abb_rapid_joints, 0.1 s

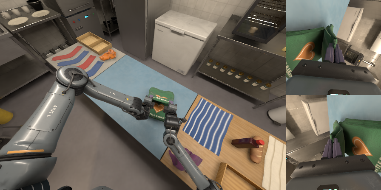R joints 14 18 -51 107 44 -55 -79, 567 -86 164, 86 3 -51, -51 2 -86, 7. L joints 90 22 -126 107 -25 -66 57, 571 62 164, 86 -8 -51, 51 -1 86, 8. Torso joints 500. Base. Head 17 60. Camera 223 20 797, 48 15 -87, 30 -95 0
T_ROB_R: MoveAbsJ [14.4,17.5,-50.6,107.0,43.8,-55.1,-79.4], vmax, fine, tool0;
T_ROB_R: g_MoveTo 6.9;
T_ROB_L: MoveAbsJ [89.5,21.9,-125.9,106.6,-25.2,-66.1,57.3], vmax, fine, tool0;
T_ROB_L: g_MoveTo 8.0;
Set_torso [500.4];
Set_base [0.0,0.0,0.0];
Set_head [17.3,60.1];

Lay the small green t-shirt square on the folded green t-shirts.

T_ROB_R: MoveAbsJ [12.8,18.5,-52.8,106.8,46.4,-51.0,-79.6], vmax, fine, tool0;
T_ROB_R: g_MoveTo 4.1;
T_ROB_L: MoveAbsJ [90.1,19.4,-131.3,107.2,-19.6,-69.4,57.3], vmax, fine, tool0;
T_ROB_L: g_MoveTo 4.9;
